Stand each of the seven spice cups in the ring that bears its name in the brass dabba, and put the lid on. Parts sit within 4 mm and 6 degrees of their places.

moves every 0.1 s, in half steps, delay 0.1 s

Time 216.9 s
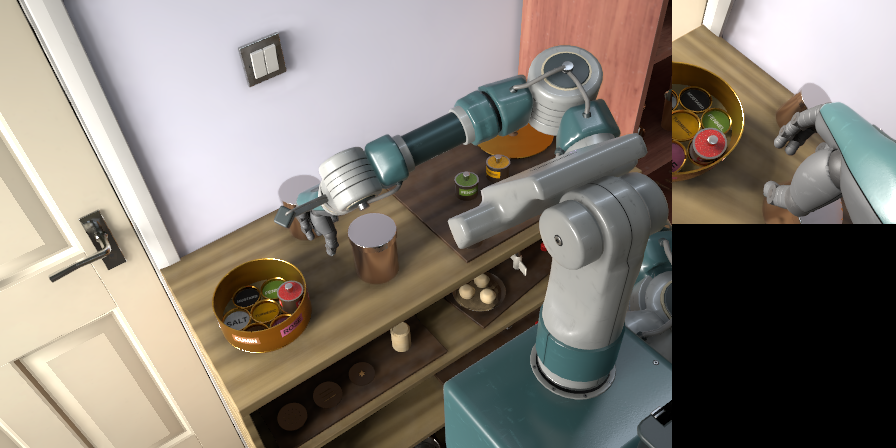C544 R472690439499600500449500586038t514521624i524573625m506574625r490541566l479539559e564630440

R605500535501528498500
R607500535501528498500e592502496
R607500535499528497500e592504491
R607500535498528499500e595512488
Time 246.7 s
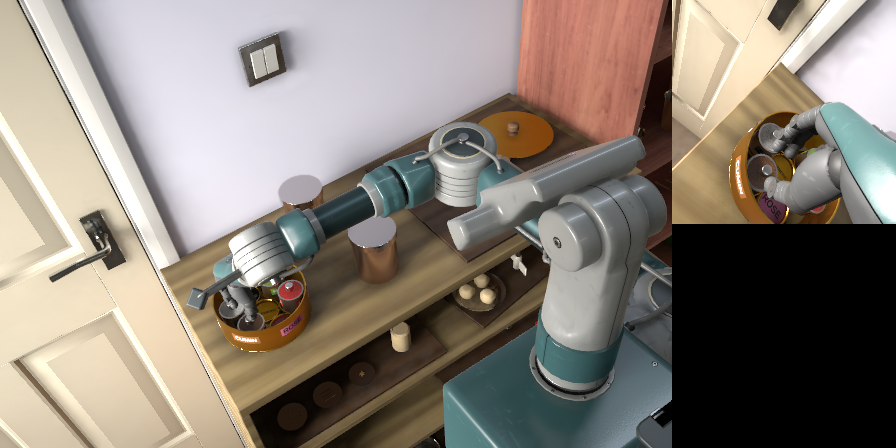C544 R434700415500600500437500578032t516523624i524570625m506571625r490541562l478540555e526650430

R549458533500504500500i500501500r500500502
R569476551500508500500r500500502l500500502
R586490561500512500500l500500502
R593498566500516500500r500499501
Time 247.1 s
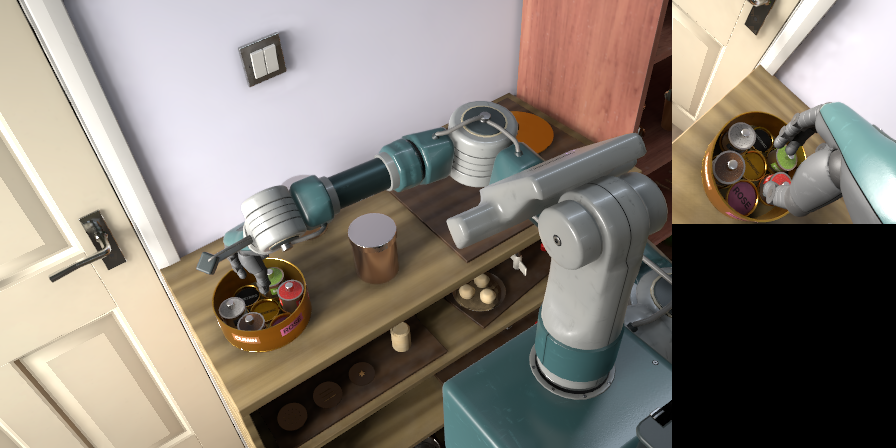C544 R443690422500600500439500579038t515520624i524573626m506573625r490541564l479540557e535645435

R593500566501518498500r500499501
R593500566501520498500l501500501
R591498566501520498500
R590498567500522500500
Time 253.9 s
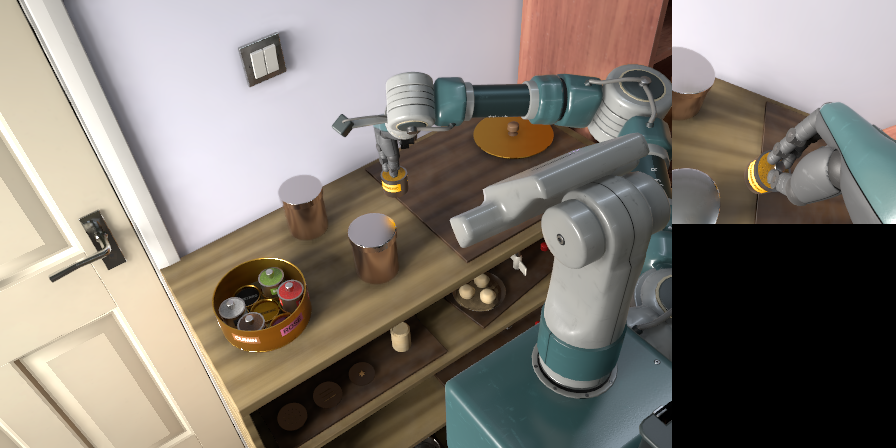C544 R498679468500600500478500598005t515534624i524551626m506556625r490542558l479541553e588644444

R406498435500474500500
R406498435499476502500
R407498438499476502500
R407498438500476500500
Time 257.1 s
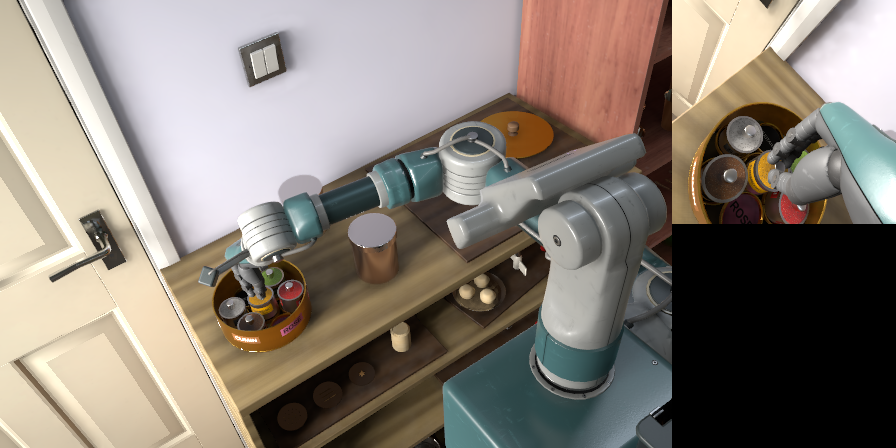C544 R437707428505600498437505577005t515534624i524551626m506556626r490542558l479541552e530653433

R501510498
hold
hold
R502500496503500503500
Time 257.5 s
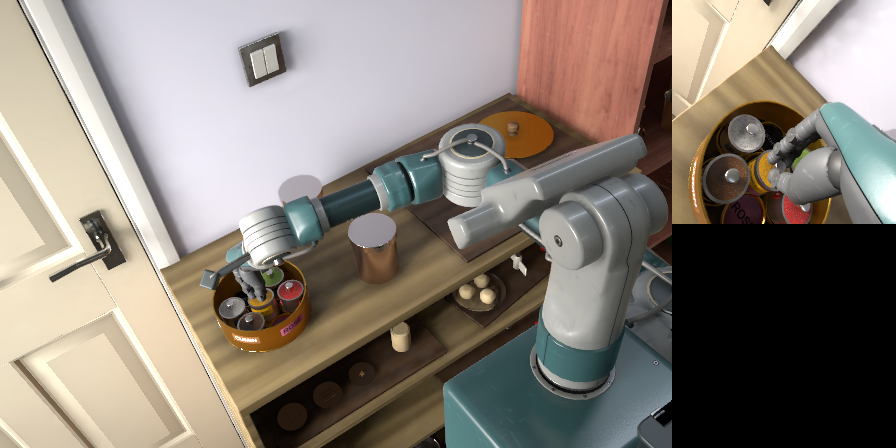C544 R437708428505600498437505577004t515535624i524552626m506557626r490542558l479541552e530654433

R504494495507500508500
R504492495512500512500
R504490495513500515500
R502490496508500510500
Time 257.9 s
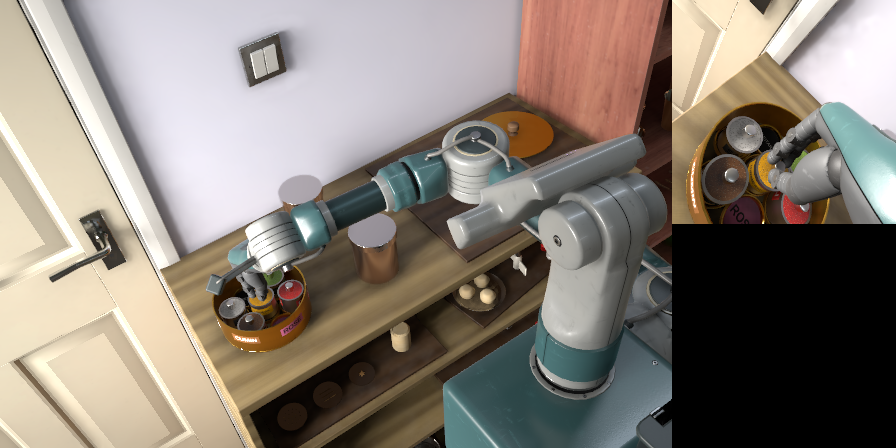C544 R437707428499600504437496577005t515535624i524552626m506557626r490542558l479541552e532654434

R501494498
hold
hold
hold
R501504498
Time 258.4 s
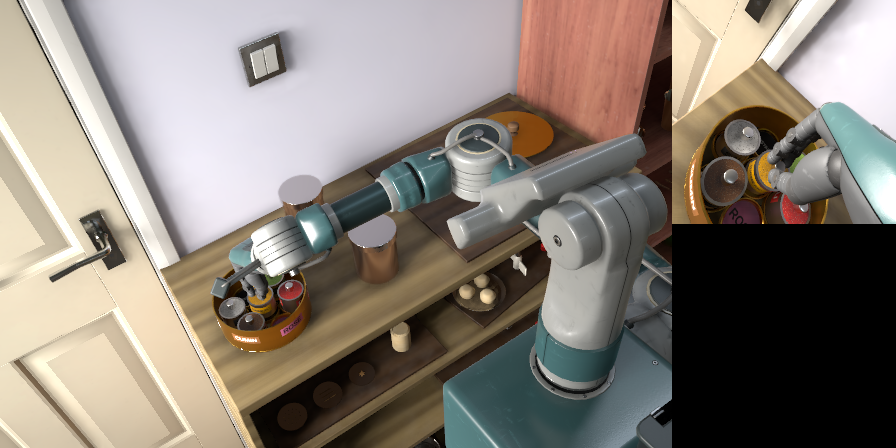C544 R437707428496600507437492577005t515535624i524552626m506557626r490542558l479541552e533653435

R501508498
R501512498
R502510496
R502508496
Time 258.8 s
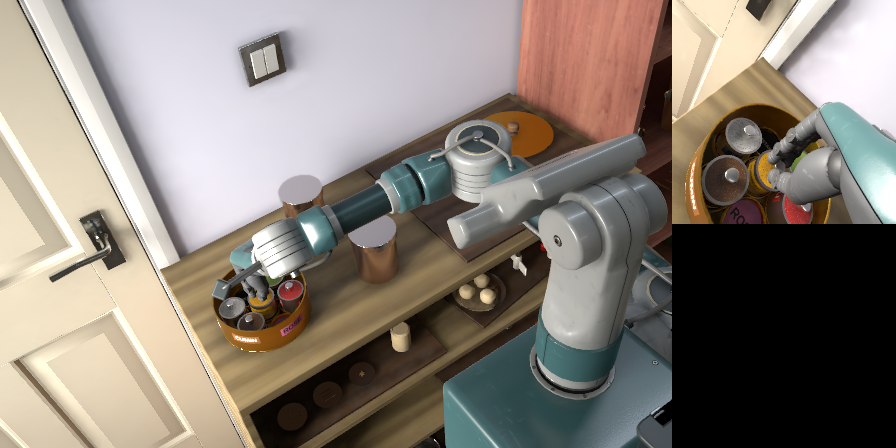C544 R437708428496600507437492577005t515535624i524552626m506557626r490542558l479541552e533654435

hold
hold
hold
R499498497t500503499i499498499m500497498
Rt500501500i500499500m500499500
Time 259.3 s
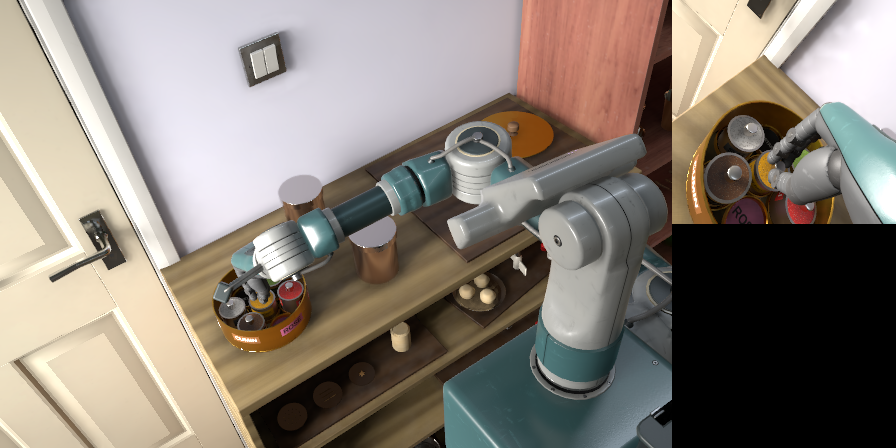C544 R437709428496600507437492577005t515535624i524552626m506557626r490542558l479541552e533655435

R499496497t500499500i500501500m500501500
R501496498t500499500i500502500m500502500
R501492498t500498500i500505501m500502500
R501488498t500498500i500506501m500503500
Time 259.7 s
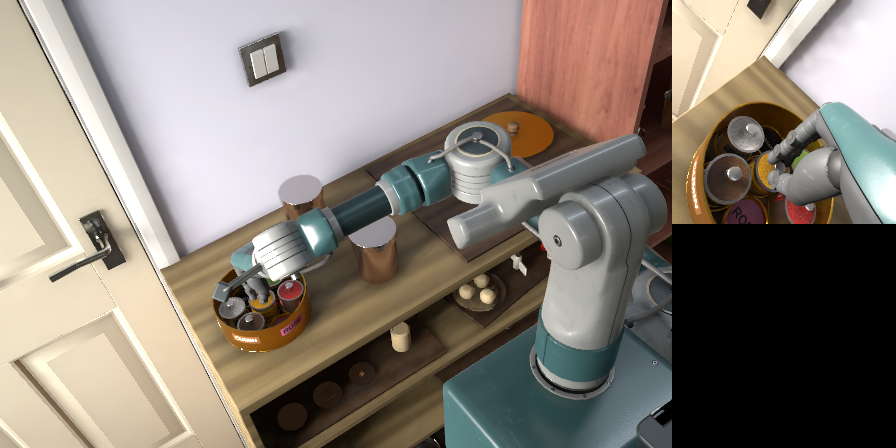C544 R437709428496600506437492577007t515533625i524551626m506558626r490542558l479541552e533655435

R501472498t500492500i501517500m500507500r500500502l500499502
R501456498t500488499i500523497m500512499l500499503
R501436498t500488500i500518499m500512500r500497504
R504428500t500494500i500510499m500508500r500497504
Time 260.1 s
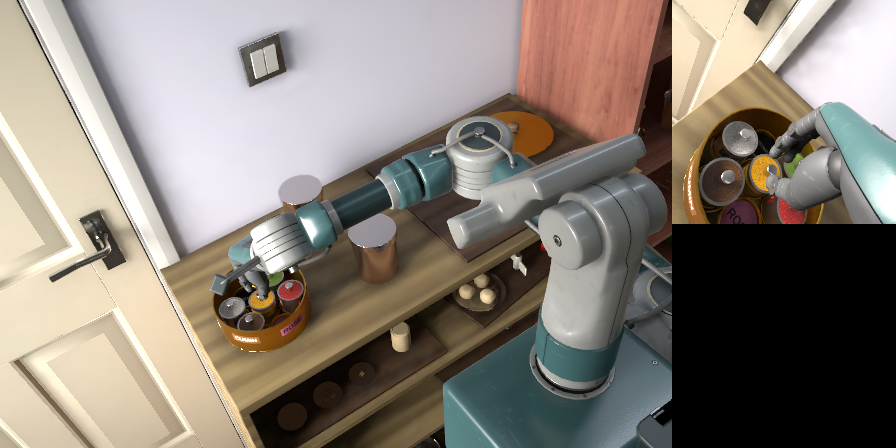C544 R437704428496600507437492577024t515526625i524564626m506565626r490542559l478540554e533652435

R523436508500502500500l500500502
R546454519500506500500r500500502
R574476531500510500500r500500502
R593488538500514500500i500499500l500500502
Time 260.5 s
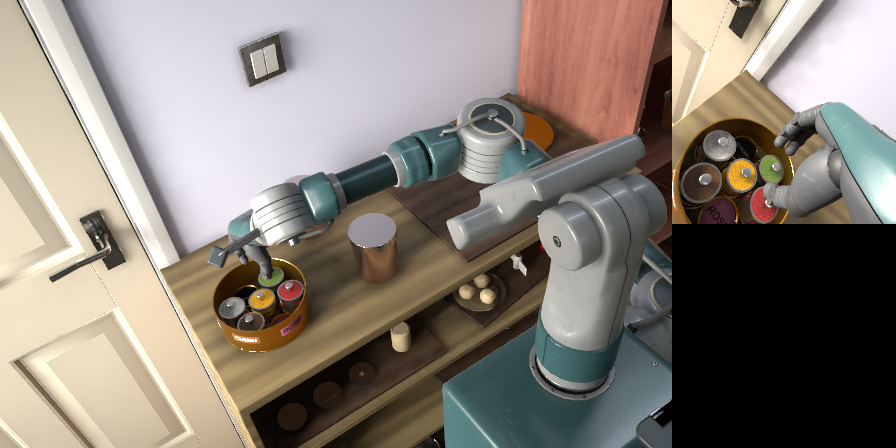C544 R442691430496600507438492578039t515520625i524574625m506573626r490539563l478540556e538645436

R602498542498516499500r500501501
R602500542498518499500r500501501
R600500541498520499500r500501501l501500502
R600500541499522497500l501500501
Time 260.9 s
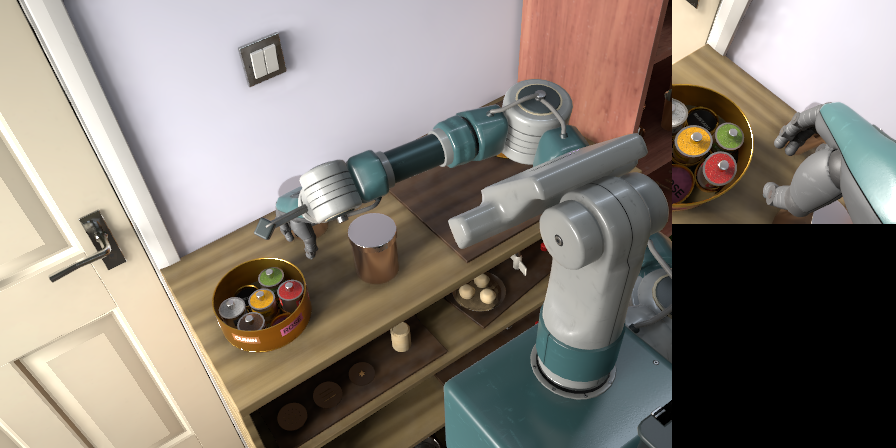C544 R462690439496600506448493585039t515520625i524573625m506573626r490540565l478540558e556644443

R600500541497524497500
R600500541496526498500
R600498541498526499500
R600498541498526499500
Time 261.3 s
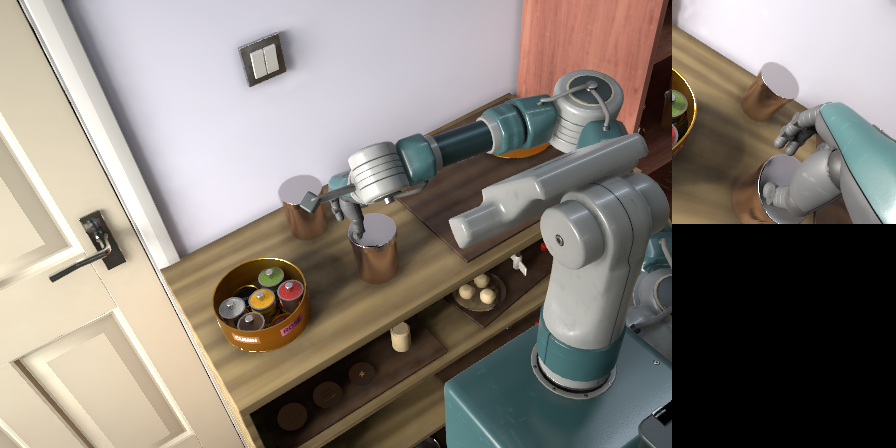C544 R483690448497600505463494593039t515520625i524573625m506573626r490540566l479540559e574644445

R600498541498528499500
R600500541498528499500
R600500541498528499500
R599500543496526498500
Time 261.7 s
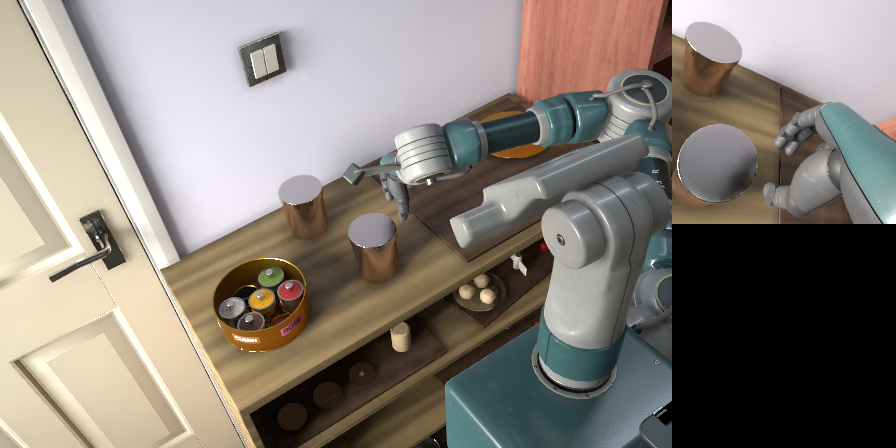C544 R505690457498600504482496598039t515520625i524573625m506573626r490540566l479540559e592646443

R599498543497526497500
R599498543499526497500
R600498541498526499500
R602500542498524499500
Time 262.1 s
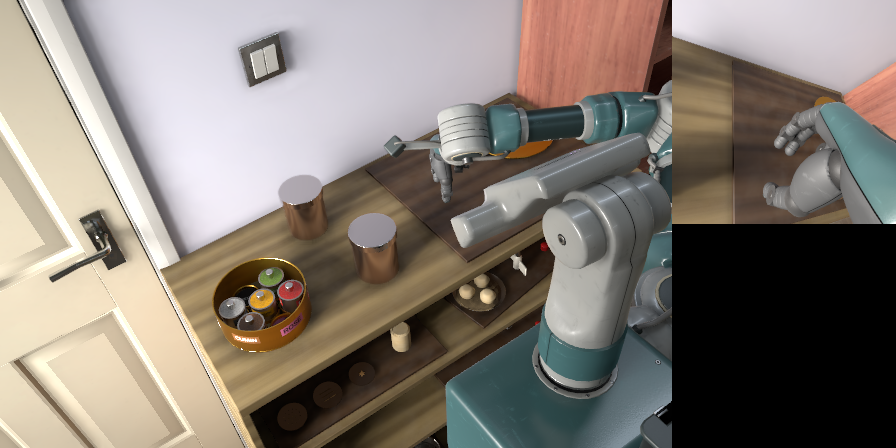C544 R526690466499600502500498600039t515520625i524573625m506573626r490540566l479540559e609649438

R602500542498524499500
R600498541500522500500
R598500540500520500500
R596508539499518497500
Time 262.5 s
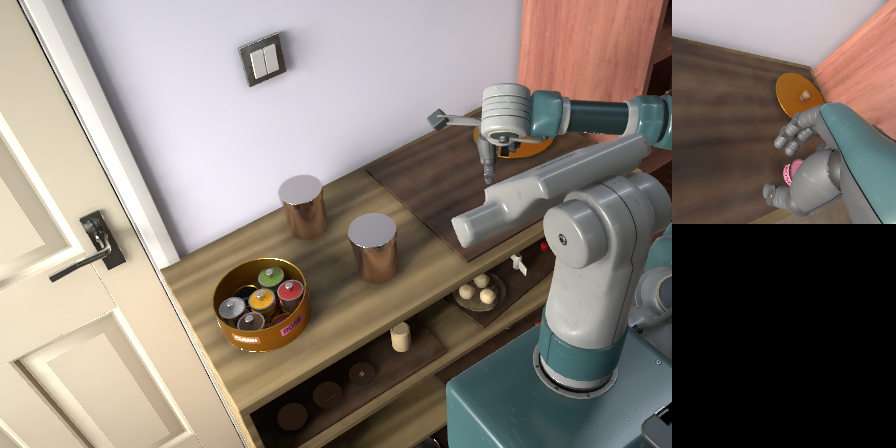C544 R547690475499600501518499598039t515520625i524573625m506573626r490540566l479540559e624652431

R585530536499516497500
R568548529500512500500
R546552519500506500500
R531540510
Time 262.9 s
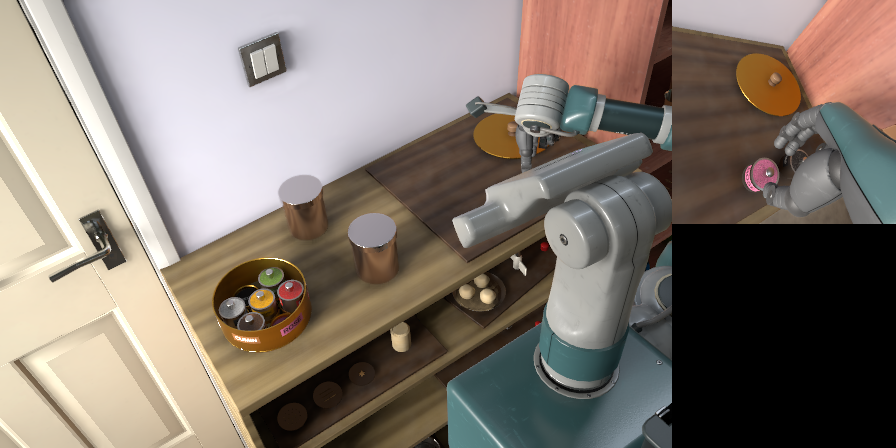C544 R565696483500600500529500596039t515520625i524573625m506573626r490540566l479540559e633656423

R514522502
hold
R497500497
hold
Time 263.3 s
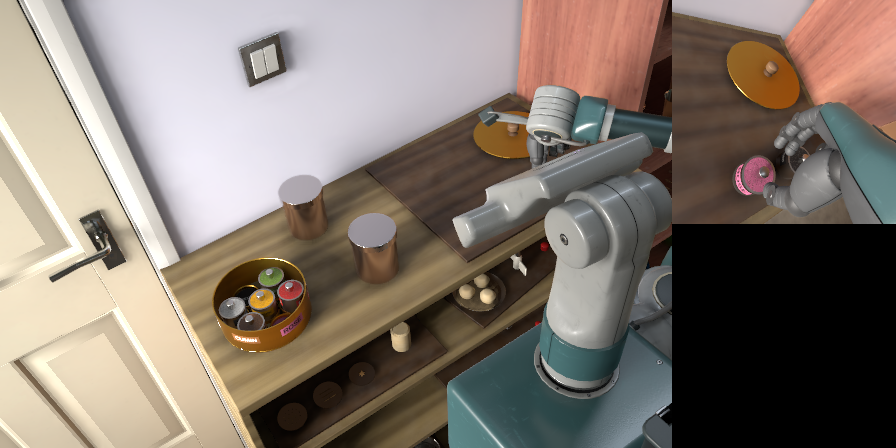C544 R569701484500600500529500596039t515520625i524573625m506573626r490540566l479540559e636657421

R499500497t500503500i500498500m500496499
R496508494t500506500i500496500m500494499
R494520493i500496500
R494526493t500505500i500496500m500495500
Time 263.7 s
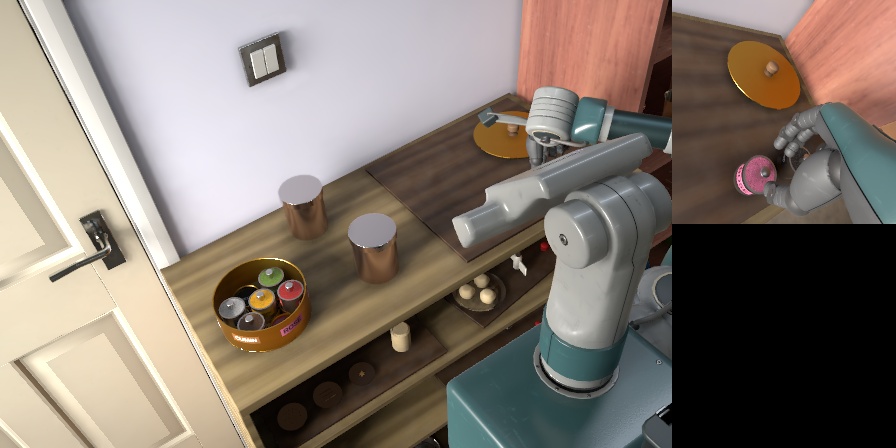C544 R569702484500600500529500596034t515522625i524571625m506570625r490540566l479540559e636658421

R496524494t500505500i500496500m500496500
R498520495t500505500i500496500m500496500e499498497
R499516497t500505500i500496500m500496500e501496498
Rt500505500i500496500m500496500
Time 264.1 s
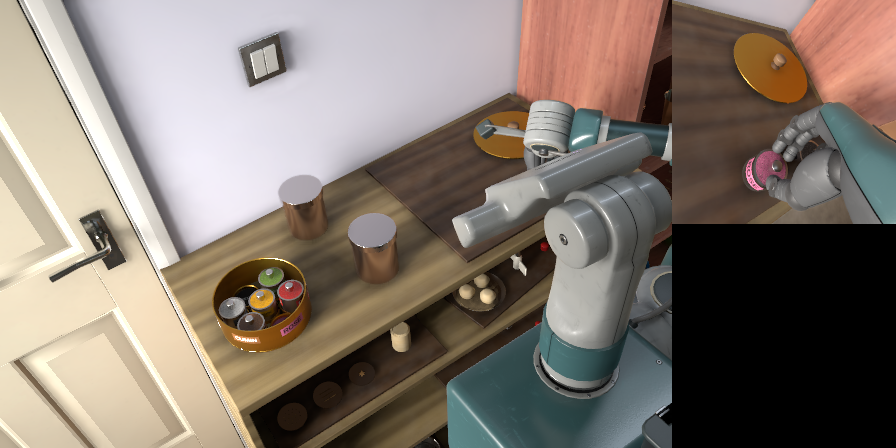C544 R568708483500600500529500596022t515529625i524566625m506564625r490540566l479540559e635658421

R499502497t500505500i500496500m500496500
Rt500505500i500495500m500496500
Rt500505500i500495500m500496500
Rt500505500i500495500m500496500
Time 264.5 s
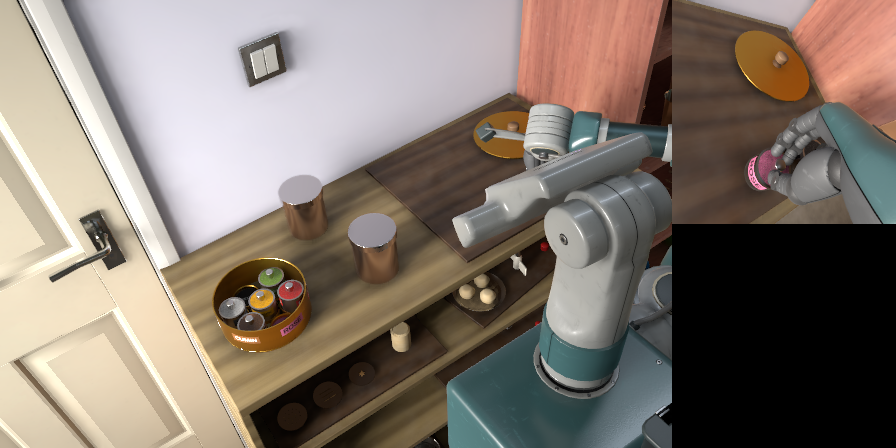C544 R568709483500600500529500596011t515534625i524561625m506560625r490540566l479540559e635658421

Rt500500499i500495500m500501500
Ri500495500m500501500
Rt500506498i499499499m500497499
Rt501509498r500500498l500500498
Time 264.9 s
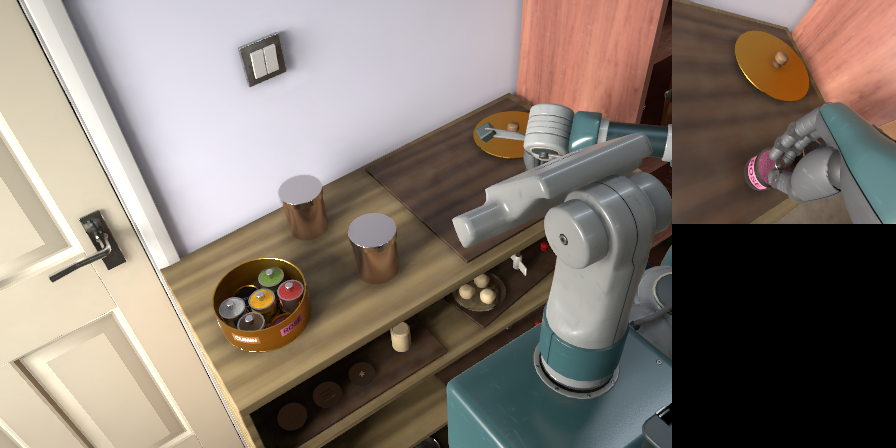C544 R568709483500600500529500596008t515534625i524556626m506559625r490540566l479540559e635658421

Rt501508499r500500497
R499494497i500499500l500500497
R499476497i500497499r500500497
R499450497m500496498l500501498
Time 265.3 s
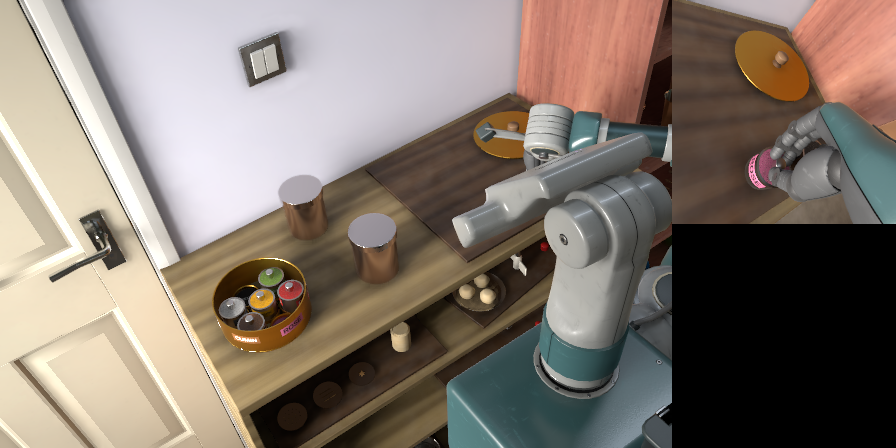C544 R568709483500600500529500596007t515537625i524558626m506559626r490540563l479540557e635658421

R499418497
R495398496r500501499
R481396489500496500500t500507498r500501499l500500499
R462408478500492500500i499497499m500496498r499501498l500500498
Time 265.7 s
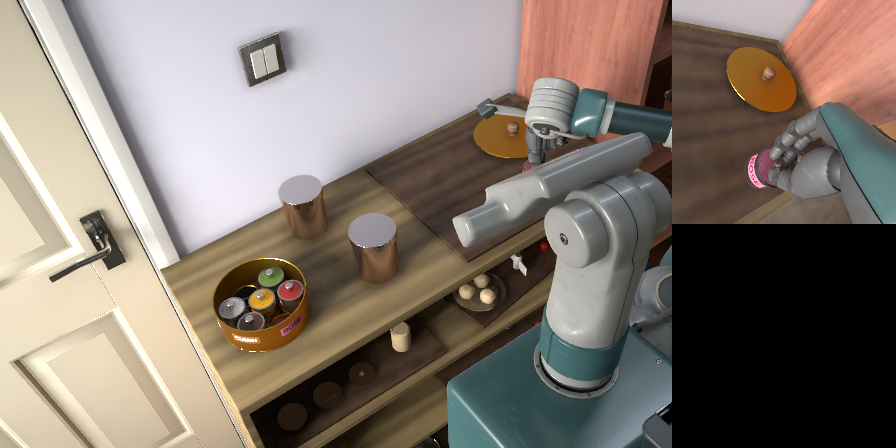C544 R568694483500600500529500596006t515537625i524557625m506559626r490540561l479541555e635655422

R435434464500488500500t500508497m500495498
R414462452501484498500r500501498e456472533
R400484444501480498500
R397494442500478500500
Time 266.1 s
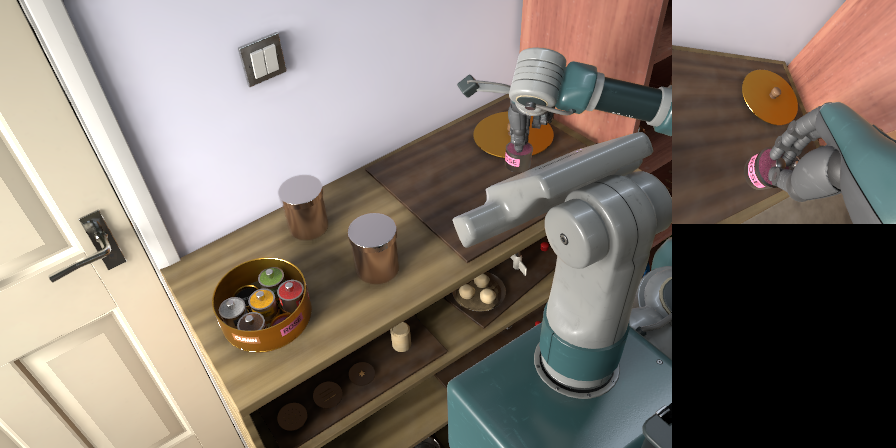C544 R556680477500600500521500598006t515537624i524557625m507559626r490541559l478541553e628650427

R395498441499476502500
R397498442499476502500
R397500442500474500500
R397498442500472500500e428478529
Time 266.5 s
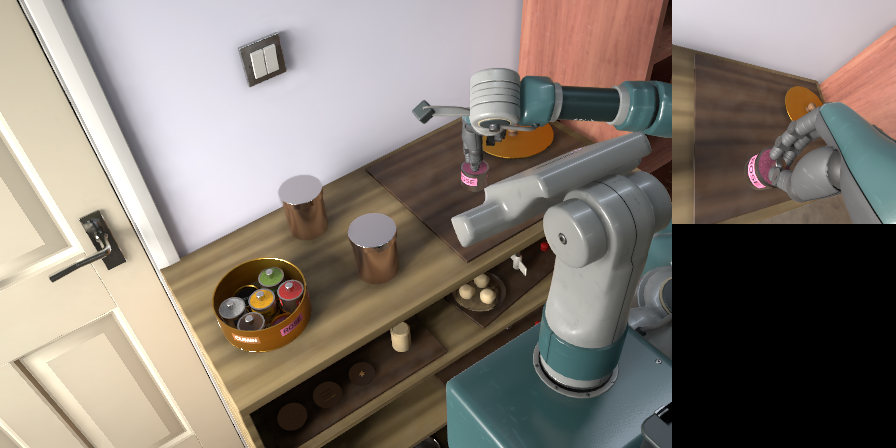C544 R534679466500600500505500600006t515537624i524557625m507559626r490542559l478541553e615646435

R395498441500472500500
R395498441499472502500
R396498444499470502500
R398498445500470500500
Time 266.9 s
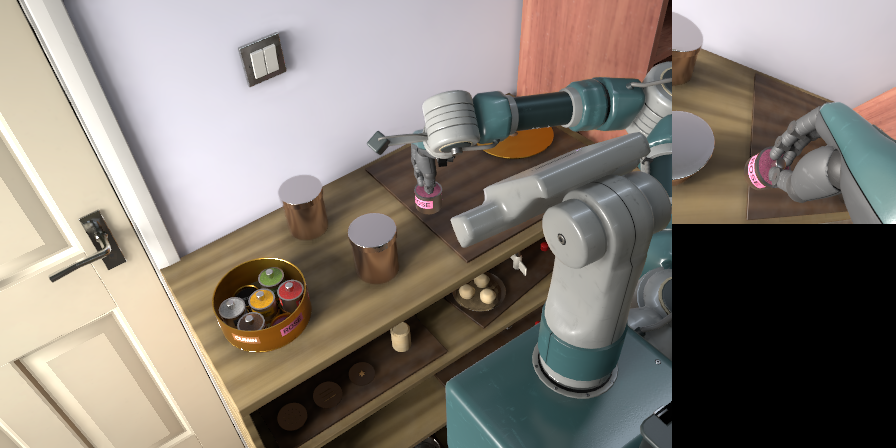C544 R513680454500600500485500599006t515537624i524557625m507559626r490542558l478541553e598642441

R397498442500472500500
R397498442500472500500
R397498442499472502500
R397498442501474503500
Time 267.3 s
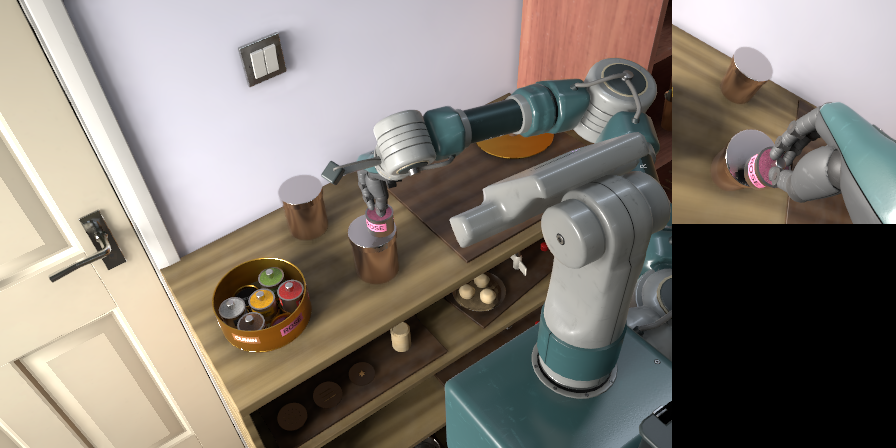C544 R491679443501600500465500594006t515537624i524557625m507559626r490542558l478541553e579640444

R397498442501476503500t499507498l500501499
R397498442500476500500
R399502443500478500500
R402508445500480500500
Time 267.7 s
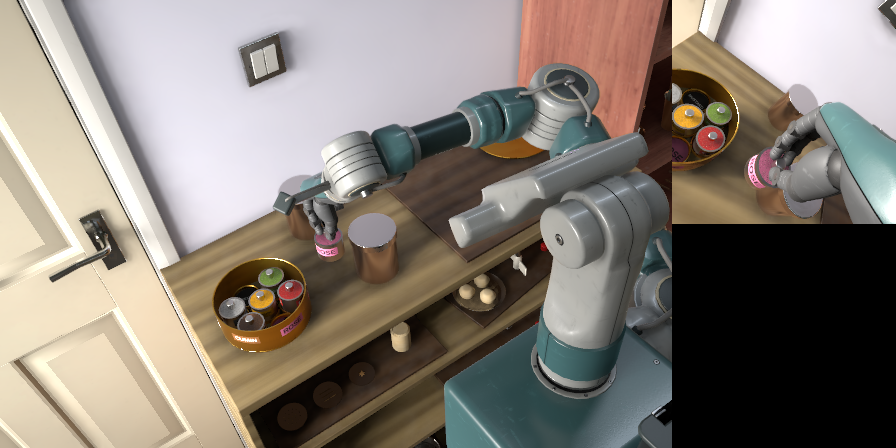C544 R469679431500600500448500585006t515537624i524557625m507559626r490542558l478541553e559639442

R414530452501484503500
R430552460501486503500
R451556471
R469546481
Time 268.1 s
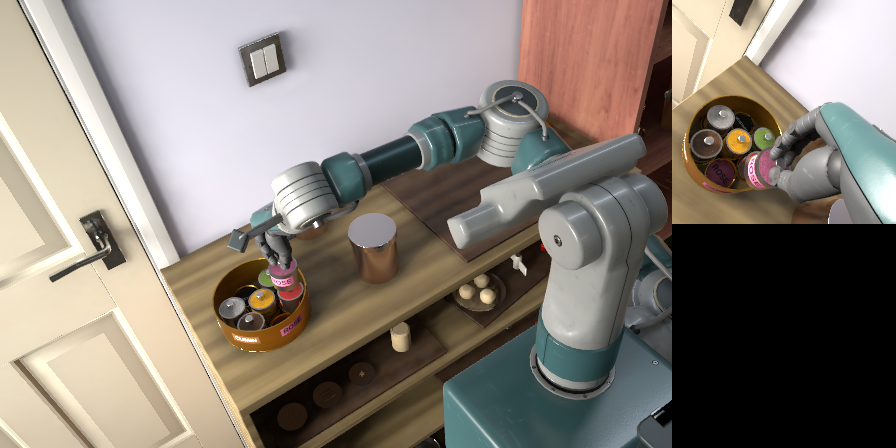C544 R451685422500600500438500578006t515537624i524557625m507559626r490542558l478542552e542641438

R487526490
hold
R501498498t500507498m499494497r499500499
hold
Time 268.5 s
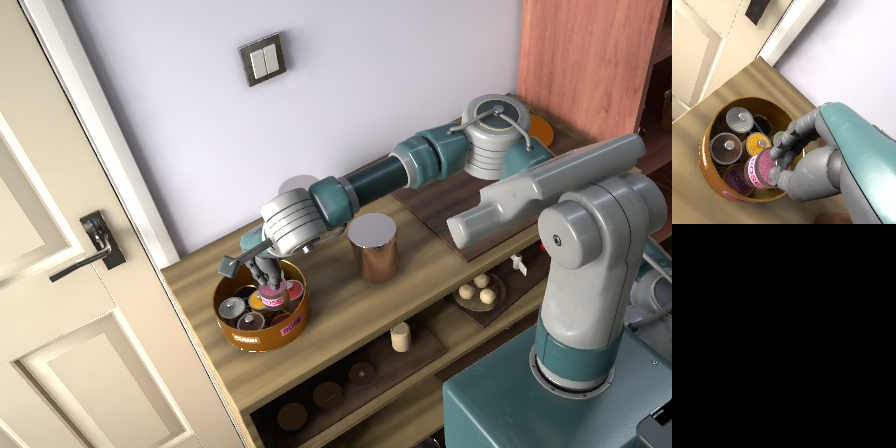C544 R447692419500600500437500578006t515537624i524557625m507559626r490542558l478542552e538645436

R501502498
R502518496
R502538495
R501556494
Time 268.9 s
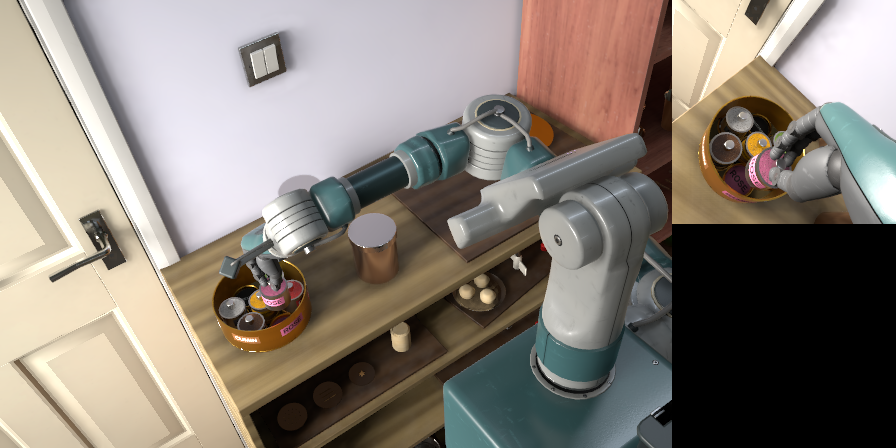C544 R447693420500600500437500578006t515537624i524557625m506558625r490542558l478542552e538645437

R500562496
R500552496
R502536496
R501524498
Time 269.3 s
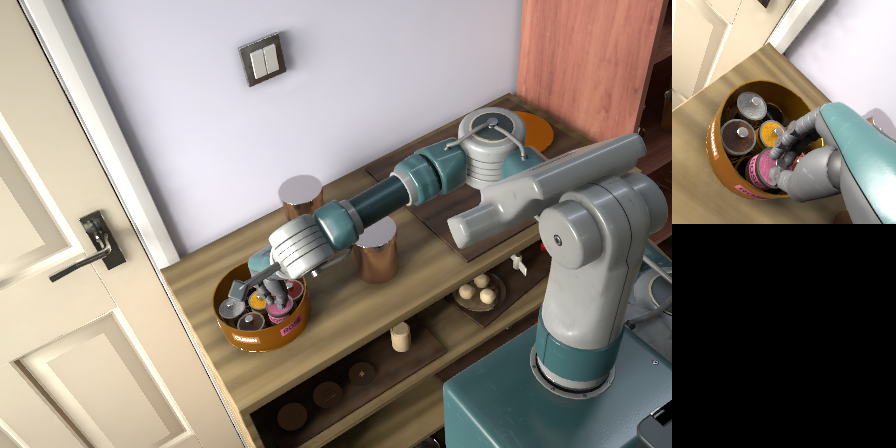C544 R447705419500600500437500578006t515537624i524557625m506558625r489542558l478542552e538651437

R501520498
R499512497
hold
hold
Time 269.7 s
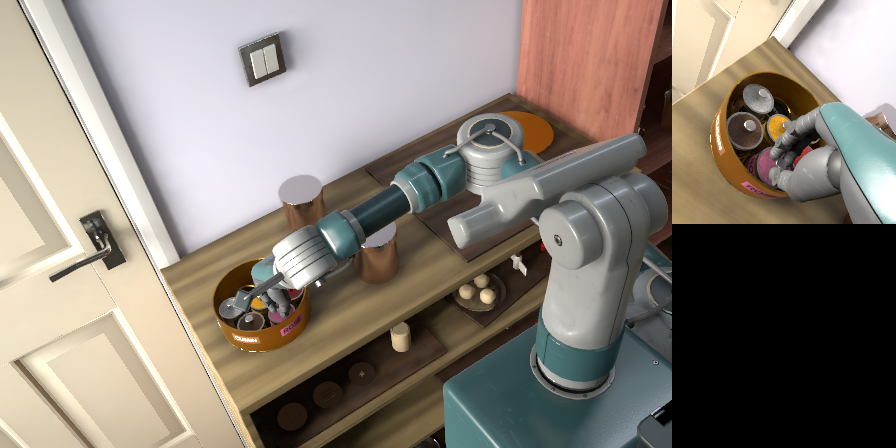C544 R447709419500600500437500578006t515537624i524557625m506558625r489542558l478542552e538653437

hold
Rt500503499i500499500m500497499
R500498500t499500500i500499500m500499500
R500496500t500499500i500501500m500501500
R501496498t500499500i500502500m500502500
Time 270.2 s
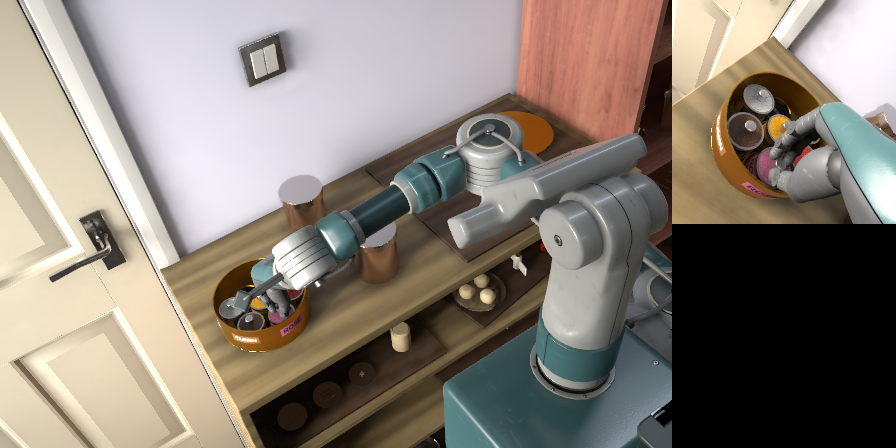C544 R447709419500600500437500578007t515536625i524557625m506559626r489542558l478542552e538653437

R501494498t500498500i500503500m500503500
R501488498t500497500i500503500m500503500
R499472497t500491500i500508500m500508500r500500502l500500502
R499454497t500487500i500513500m500513500l501498505
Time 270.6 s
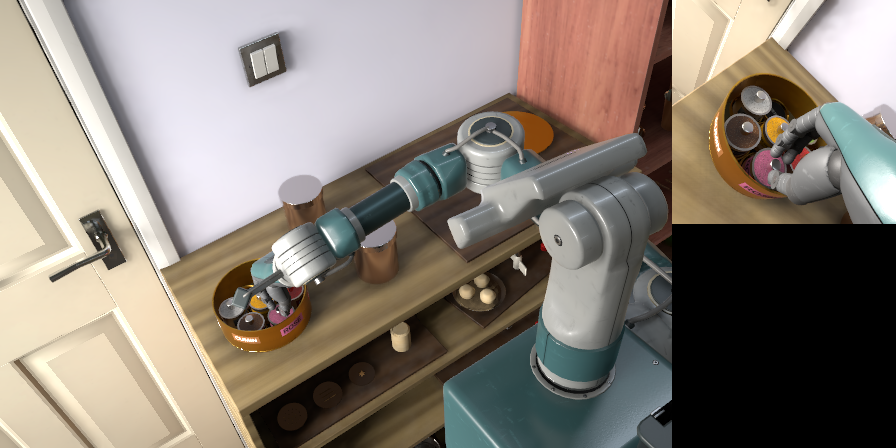C544 R448708419500600500437500578014t515533625i524560625m506562626r489542558l478542552e538653437

R500434496m500510500r500499506
R504426500i500507500l500500503
R524436511r500499505l500500502
R545456522500504500500r500500502l500500502
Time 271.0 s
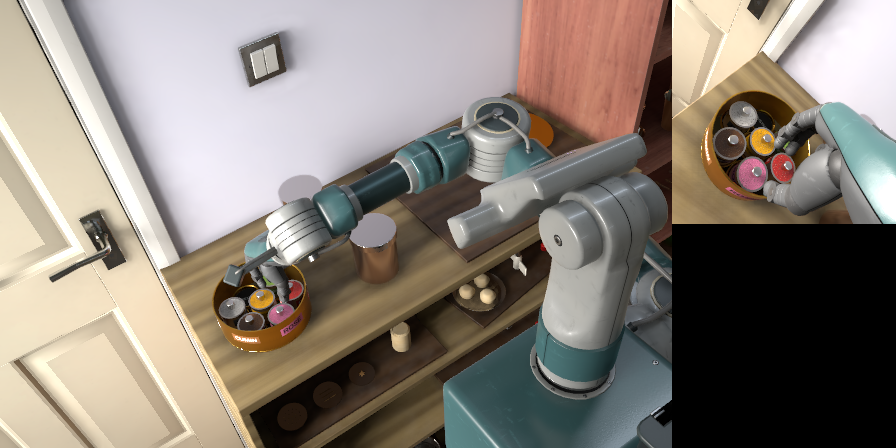C544 R448694419500600500437500578037t515521625i524573625m506573626r490541563l478540557e539646437

R571476537500510500500r500500502
R589488545500514500500
R598496549498516499500l501499501
R598500551499518497500
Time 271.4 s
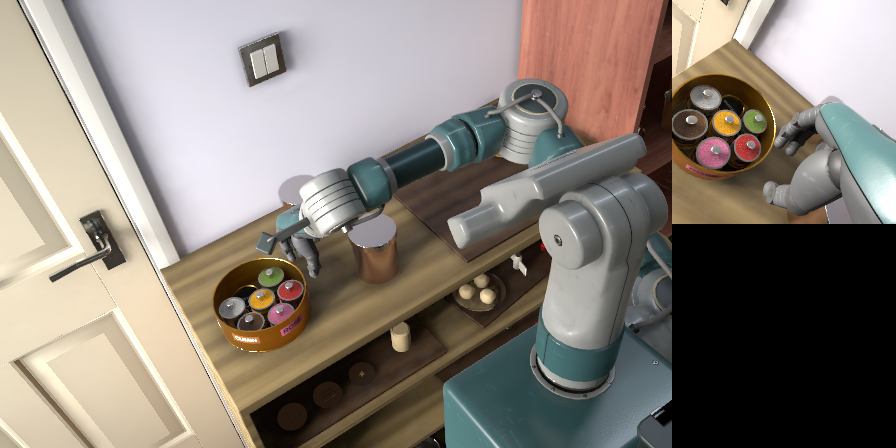C544 R464690428499600500443499582038t515520625i524573625m506573626r490541566l478540559e552643441

R596500550501522498500
R597500548501524498500
R599500549500524500500
R598500551500526500500
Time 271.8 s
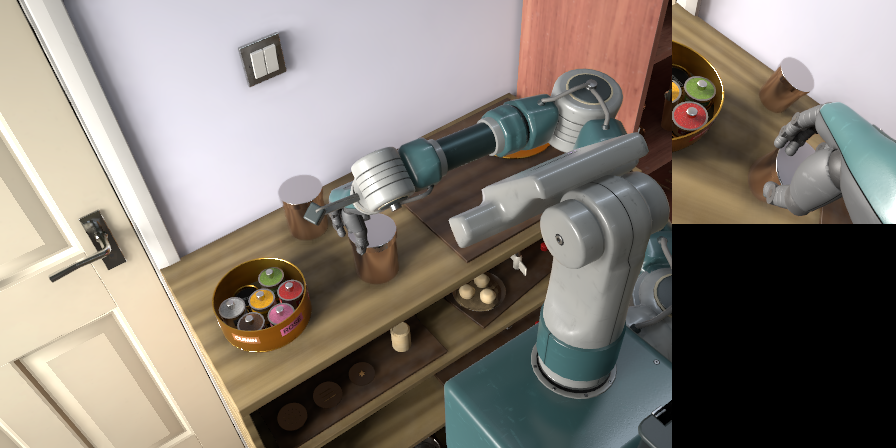C544 R484690438499600500457500590038t515520625i524573625m506573626r490540566l479539560e571644445

R598500551501526498500
R596498550501528498500
R596500550501528498500
R596500550501528498500
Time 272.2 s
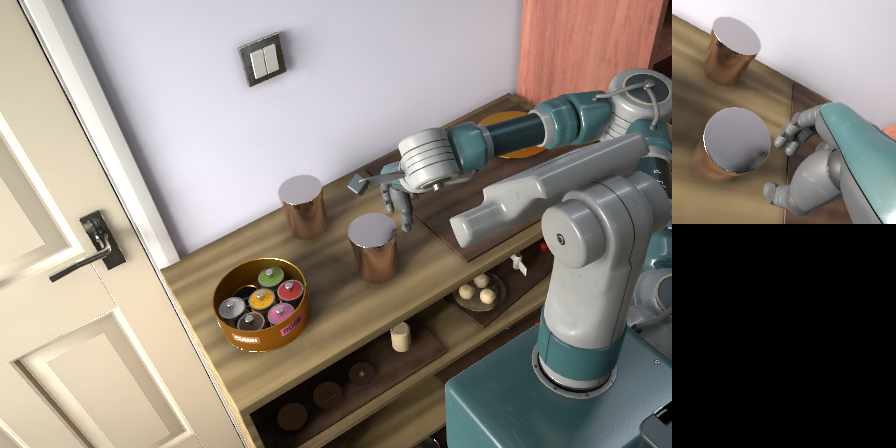C544 R505690450499600500475500597038t515520625i524573625m506573626r490540566l479539560e591645444

R598500549499528497500
R598498549500530500500
R598498551500530500500e578508468
R598498551501528498500
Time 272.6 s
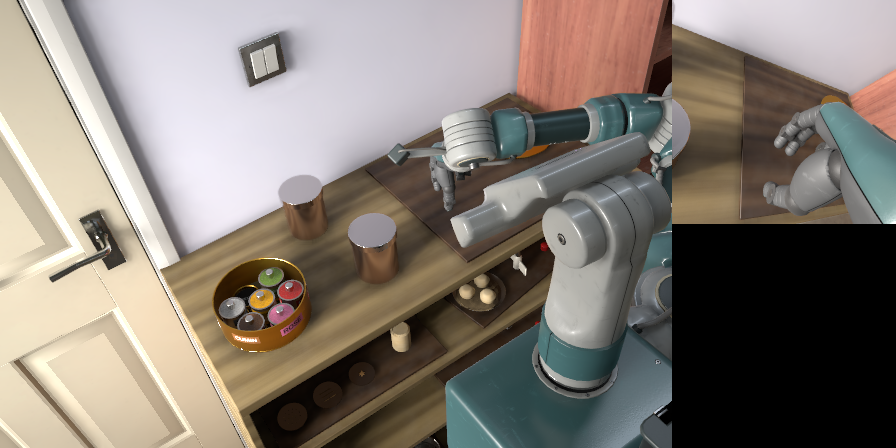C544 R526690460499600500496500600038t515520625i524573625m506573626r490540566l479539560e608648439

R596498550501528498500
R596500550501528498500
R598500551500526500500
R598498551500524500500
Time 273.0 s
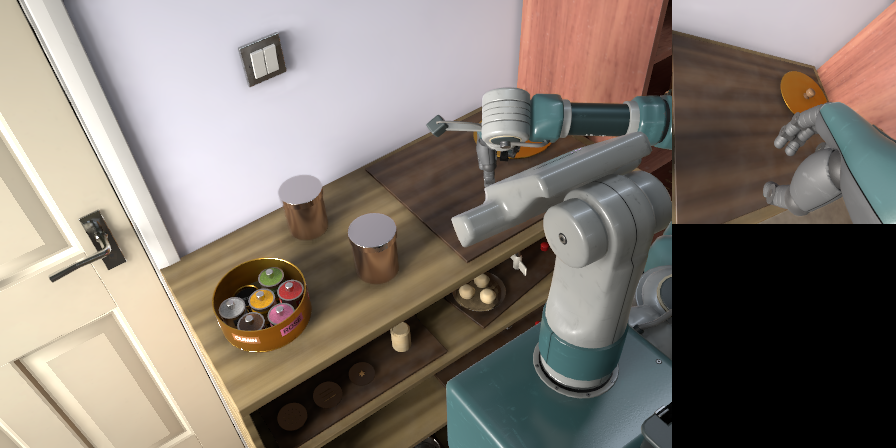C544 R546690471500600500516500599038t515520625i524573625m506573626r490540566l479539560e622651432

R598498549503524499500
R597498548503522499500
R596500550501520498500
R594506549500518500500
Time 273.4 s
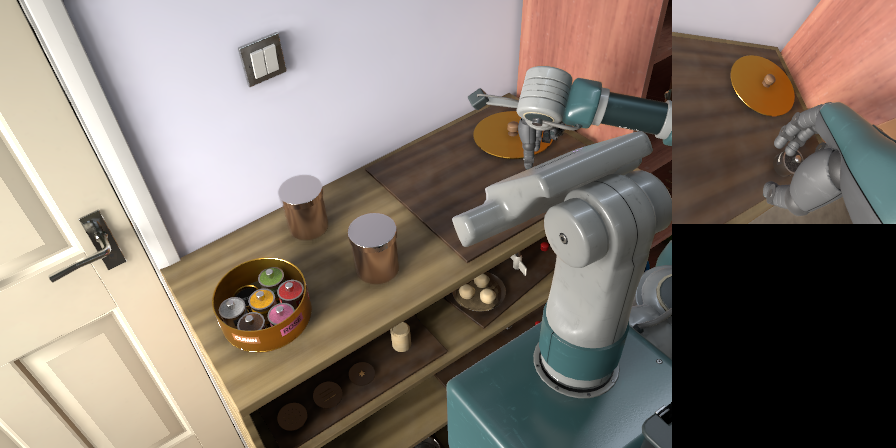C544 R567690482499600500532500595038t515520625i524573625m506573626r490540566l479539560e633654424

R582528542500516500500
R567548532501512498500
R547552523501508498500
R529542513
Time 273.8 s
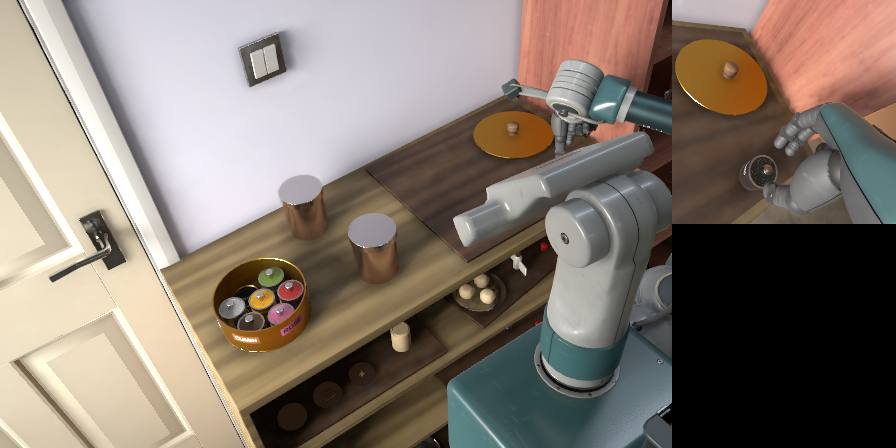C544 R583697491500600499541501591038t515520625i524573625m506573626r490540566l479539560e638657418

R514524504
hold
hold
hold
hold
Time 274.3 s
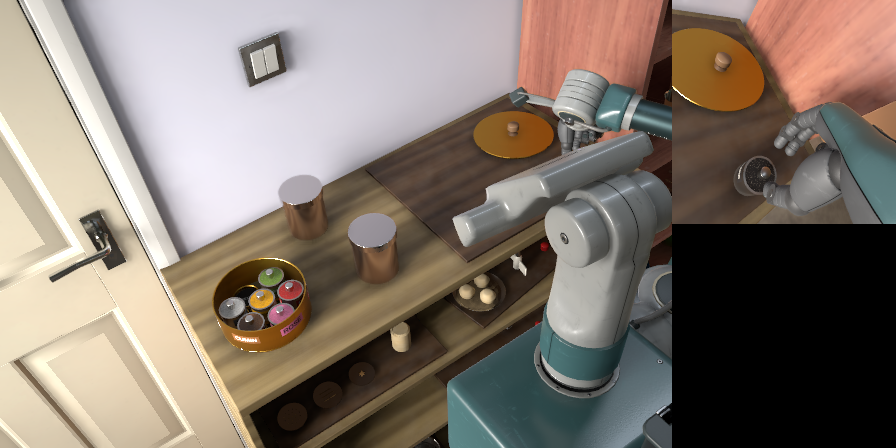C544 R586702492500600500542500591038t515520625i524573625m506573626r490540566l479539560e640658416

hold
R497496497
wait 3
R497510497t500506500i500495500m501495500
R496522494
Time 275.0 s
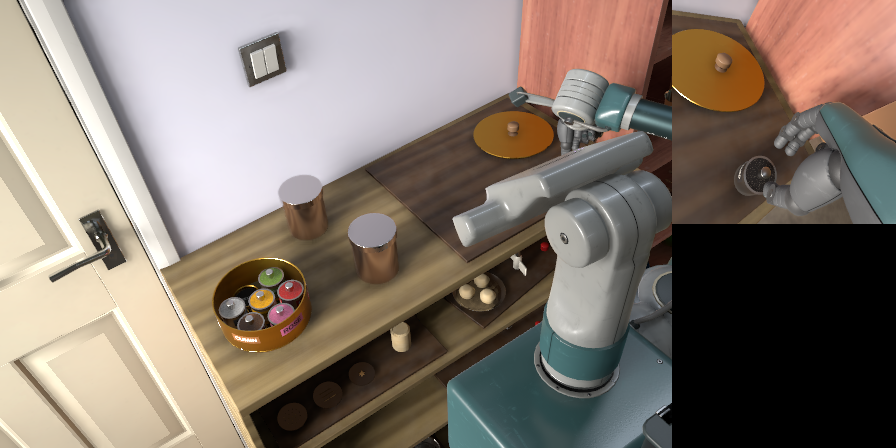C544 R586701492500600500542500591038t515520625i524573625m506573626r490540566l479539560e640658416

R499530493t500506500i500495500m500494500
R501528494t500506500i500495500m500494500
R500524496t500505500i500495500m500494500
R497516497t500505500i500495500m500494500
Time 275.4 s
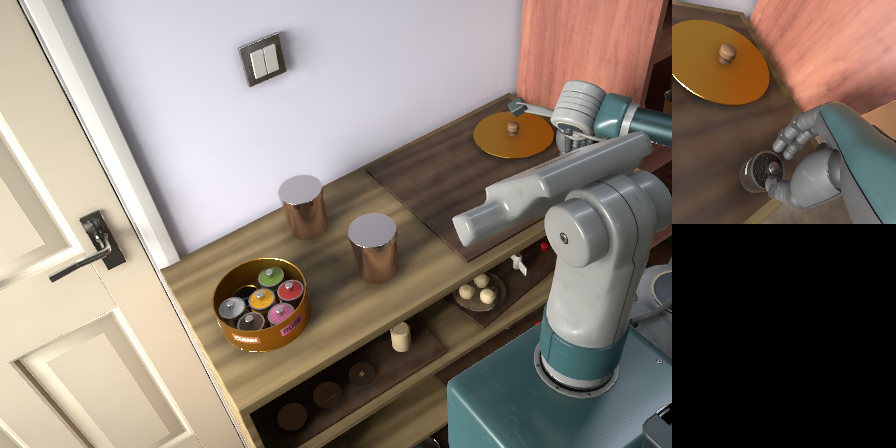C544 R585707491500600500542500591025t515527625i524567625m506566626r490540566l479539560e640659416

R499508497t500506500i500495500m500494500
Rt500505500i500495500m500494500
Rt500506500i500495500m500494500
Rt500506500i500495500m500494500
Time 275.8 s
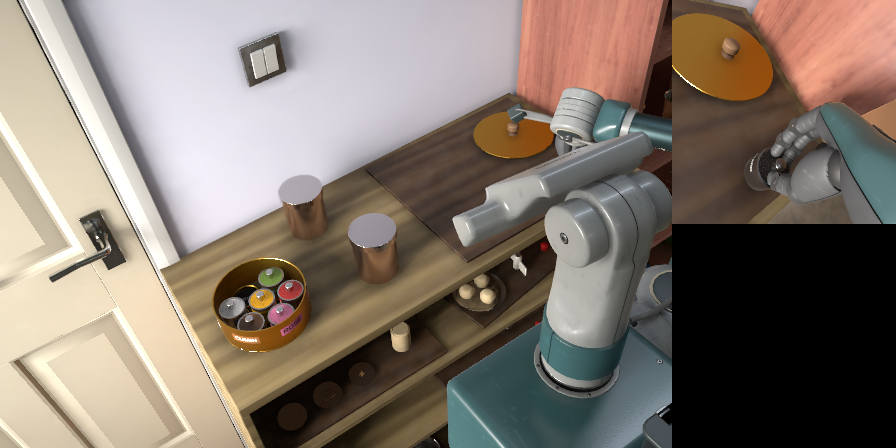C544 R585709491500600500542500591011t515534625i524561626m506559626r490540566l479539560e640659416

Rt500501499i500495500m500499499
Ri500494500
Rt500508498i499498499m499495498
Rt501512497i499498498m499493498r500500497l500500498
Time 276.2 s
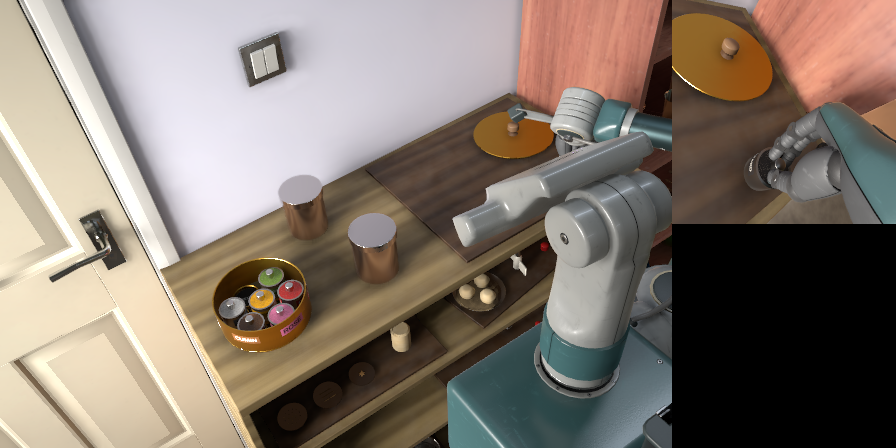C544 R585709491500600500542500591008t515534625i524556626m507558626r490540566l479539560e640659416

Rt501511498i499499499m500495499
Rt501509498r500500497l501500497
R499496497i499497499m500495498r500500497
R499478497l501501498
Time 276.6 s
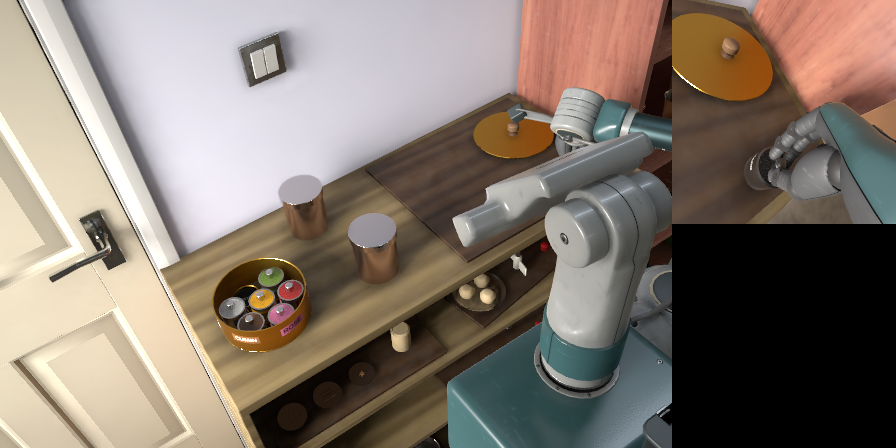C544 R585709491500600500542500591006t515536625i524557626m506557626r490540563l479539557e640659416

R499452497
R499420497i499496499r500501498l500501498
R497400497m500494498
R484396493t499510497r500501498e488480512
